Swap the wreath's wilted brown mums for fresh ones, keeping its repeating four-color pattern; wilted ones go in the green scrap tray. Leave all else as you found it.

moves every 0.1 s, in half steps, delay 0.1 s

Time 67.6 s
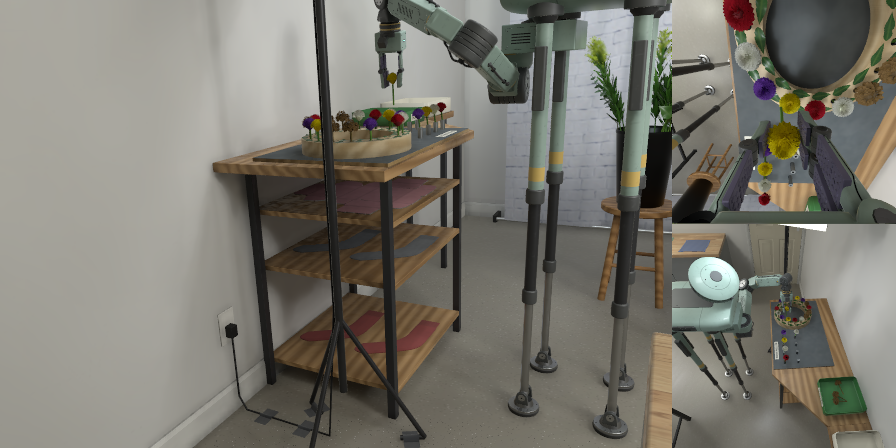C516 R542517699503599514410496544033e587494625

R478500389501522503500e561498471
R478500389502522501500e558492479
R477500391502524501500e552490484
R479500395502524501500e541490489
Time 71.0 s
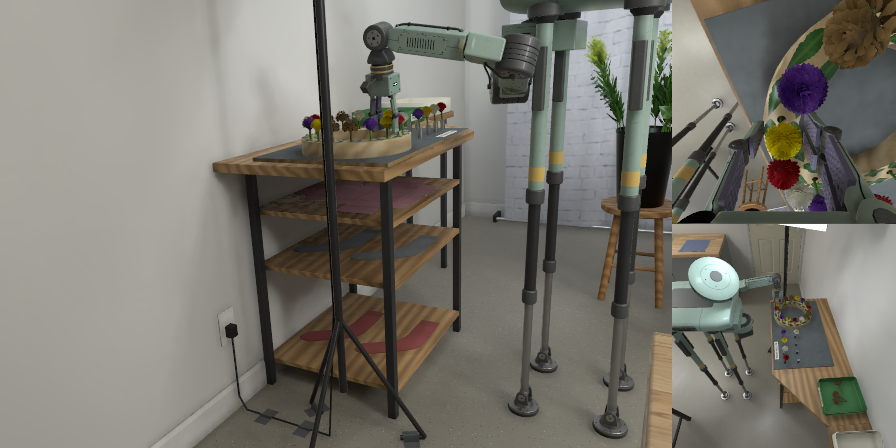C516 R533546656506599516428493569054e612503612

R500488500
R500466500
R492438504499498502500
R481418511497494501500e476452522
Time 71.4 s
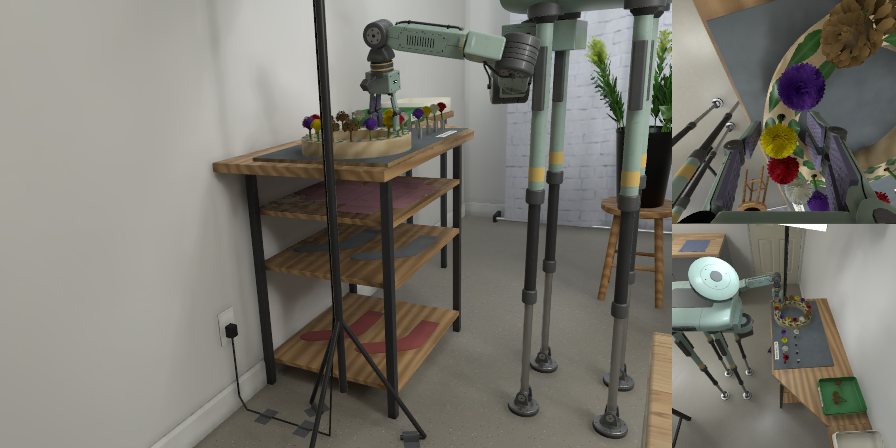C516 R533543656506599516428493569057e611502612

R457426524497486501500e457444532
R427458540494474501500e436452539
R409490550492466502500e421466543
R402502552492462502500
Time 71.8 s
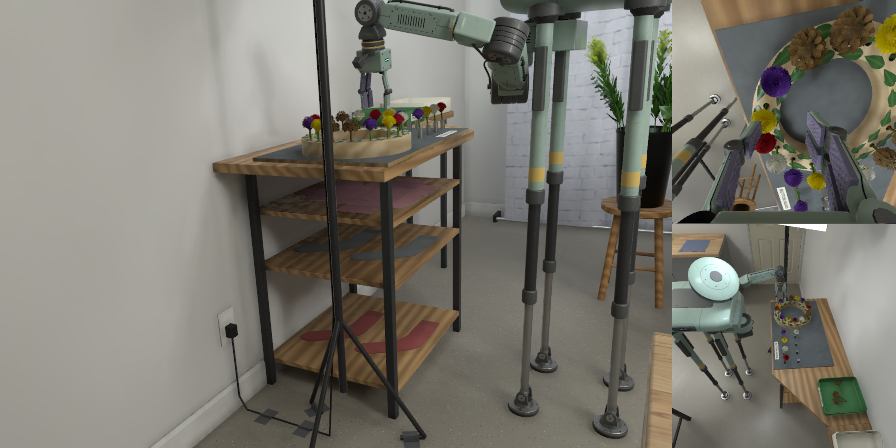C516 R525529660504599514421494561057e603493618

R401502554492460502500e407500549
R403504555492460502500
R401506554492460502500
R402504552490460501500
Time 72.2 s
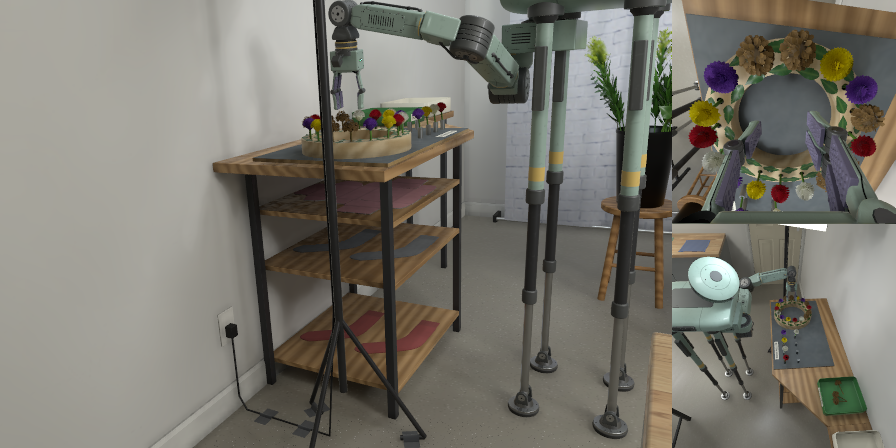C516 R505530671500600509408497538057e584491628

R402504552491460499500e416490586
R404504554491460499500e419492595
R416502547493464500500e430498590
R435504536494474501500
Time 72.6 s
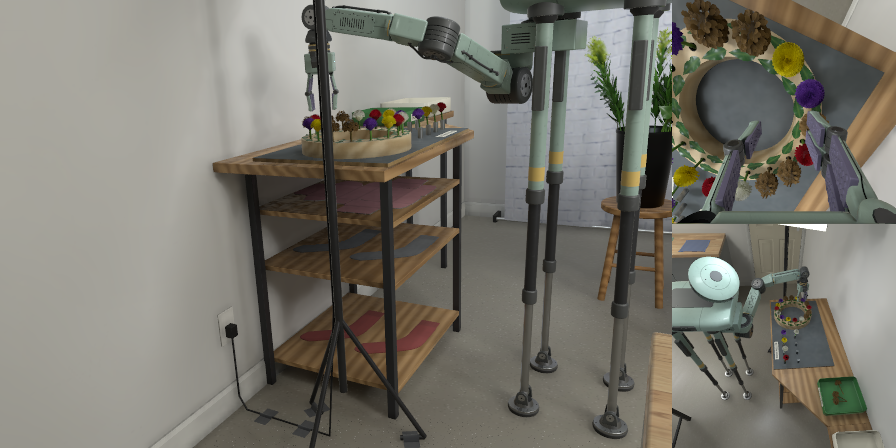C516 R486530682500600503401500511057e567489646

R459504521496484502500
R483504508497492501500
hold
hold
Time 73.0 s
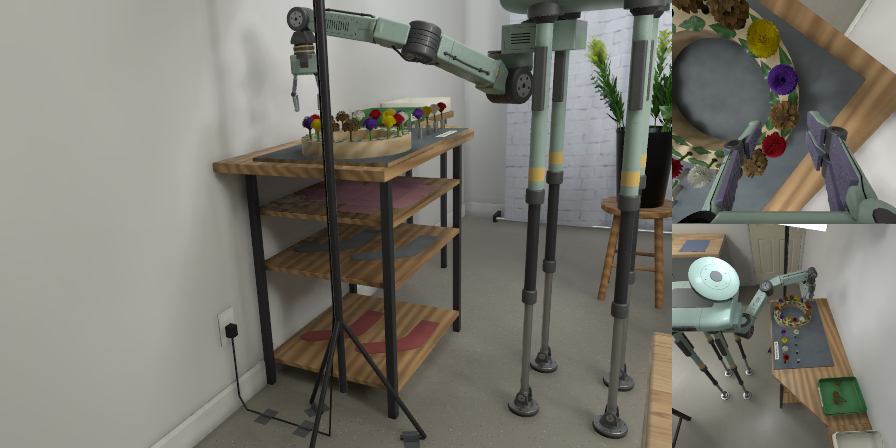C516 R477530688501600500400501498057e559490657

hold
R498518499
R498538499
R499556497
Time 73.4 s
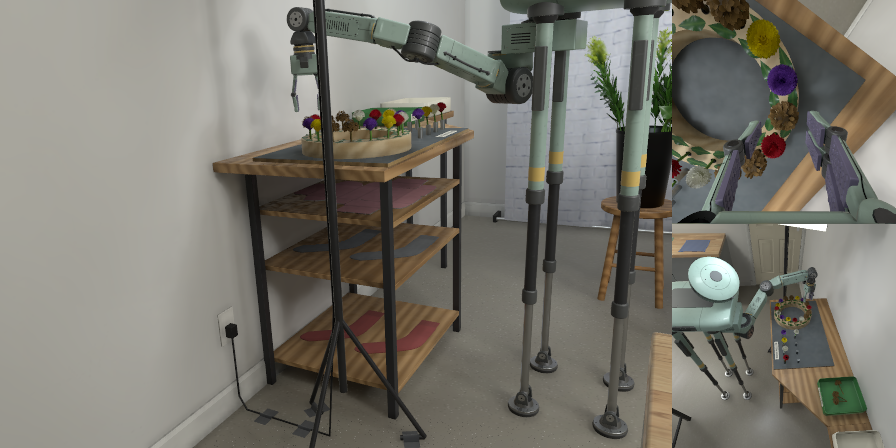C516 R477531687500600500400500498057e559491657

R499562497e503520481
R501556498
R500542500
R500524500
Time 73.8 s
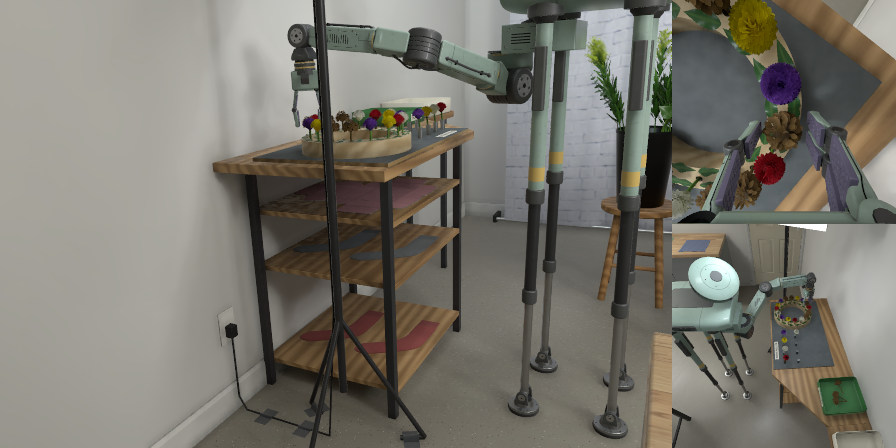C516 R476543687500600500400500498057e559495653

hold
hold
hold
hold
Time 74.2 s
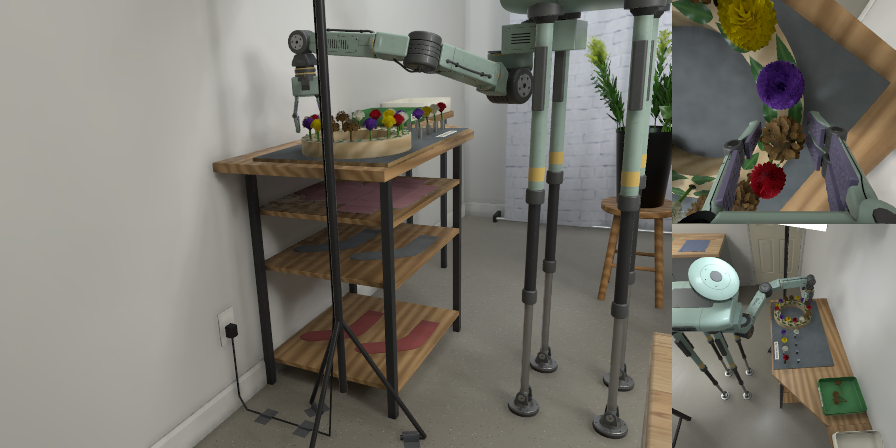C516 R477546687500600500400500498057e559497652

R500500500500500500474
hold
hold
hold
hold
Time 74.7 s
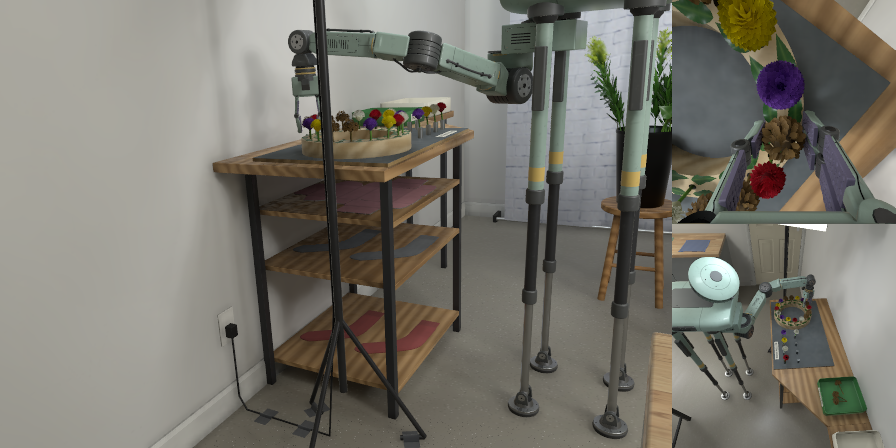C516 R477546687500600500400500498041e559497652

hold
hold
hold
R500500500500500500493
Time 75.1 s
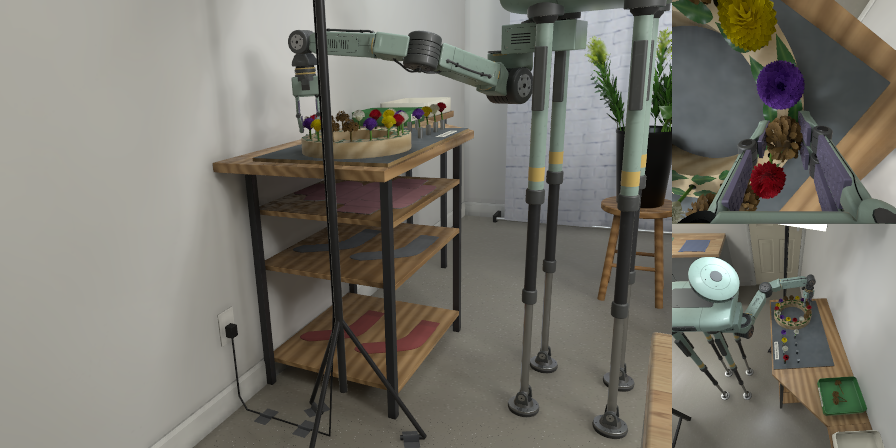C516 R477546687500600500400500498034e559497652

hold
R500496500
R500480500
R501460498500500500508
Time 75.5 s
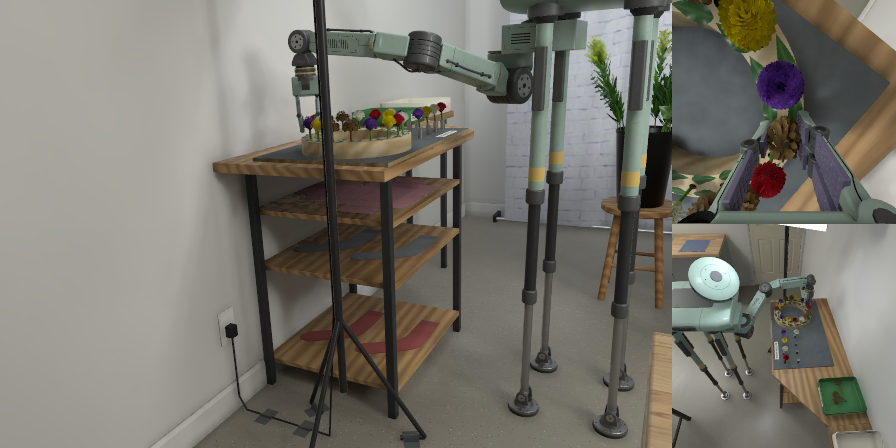C516 R477546687500600500400500498031e559497652

R499434497
R501414496e502462526
R501404496e502456533
R501408498e500460536
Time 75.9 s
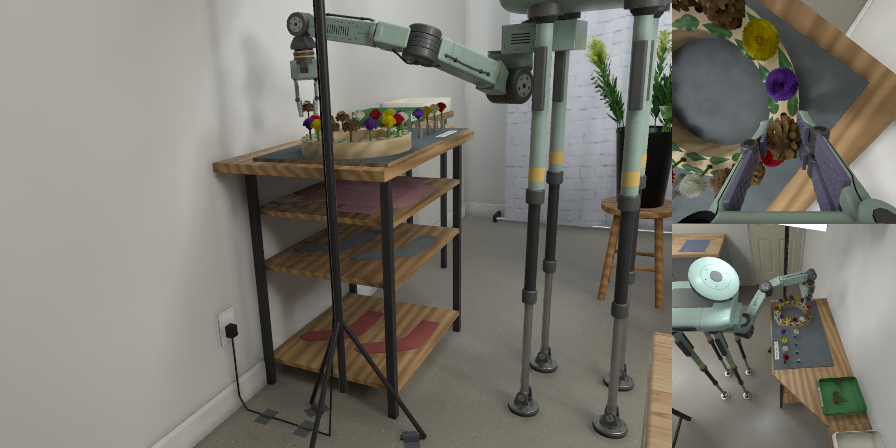C516 R477531686500600500400500498031e559492655

R501430498e499474531
R500452500e500482524
R499476497
hold
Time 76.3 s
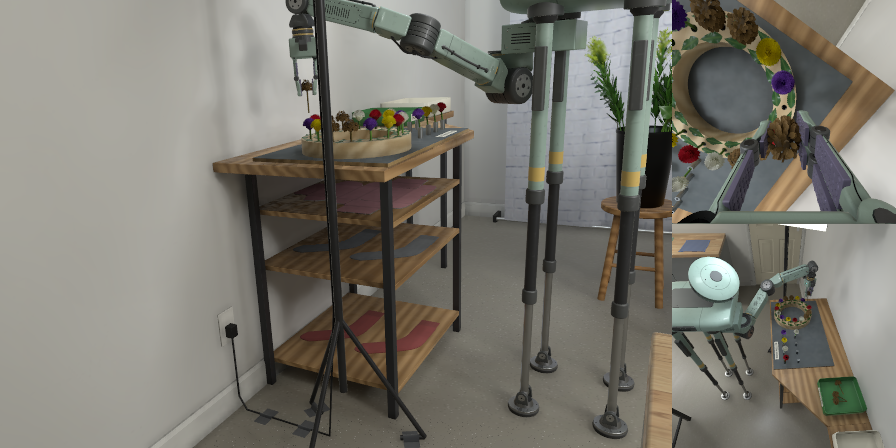C516 R477518686500600500400500498031e559486661

R498500499
hold
hold
R509502523502500501500
